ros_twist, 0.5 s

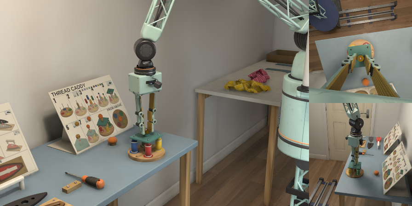R 551 530 127, 0 0 -100, 26 97 0, 35. Base. Camera -423 1753 713, 58 -76 -29, -80 -60 -1

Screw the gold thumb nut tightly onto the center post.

twist: {linear: {x: 0.000, y: 0.000, z: 0.000}, angular: {x: 0.00, y: 0.00, z: 1.56}}
gripper: {position: 0.035}
cmd_vel: {linear: {x: 0.000, y: 0.000}, angular: {z: 0.000}}
